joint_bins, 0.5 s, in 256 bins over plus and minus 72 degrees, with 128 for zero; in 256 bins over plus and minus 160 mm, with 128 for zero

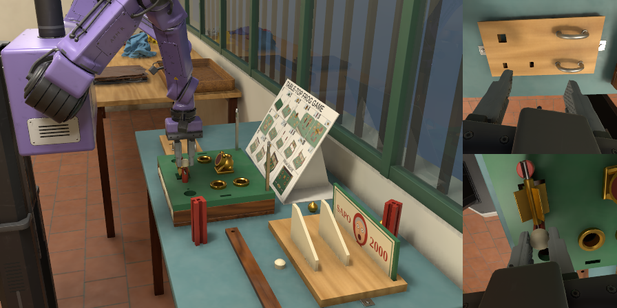R joints 141 -2 38 121 -32 -38 -12, 357 -35 133, 0 0 -100, 100 2 0, 24. L joints 166 56 -3 122 -50 -68 36, 401 369 172, 0 0 -100, -20 -98 0, 69. Torso joints 786. Base. Camera 193 -1231 653, 22 90 -38, 97 -24 0

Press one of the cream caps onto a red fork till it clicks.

126 126 126 128 126 131 128 0 128 128 128 128 128 128 128 187 128 128 128 128
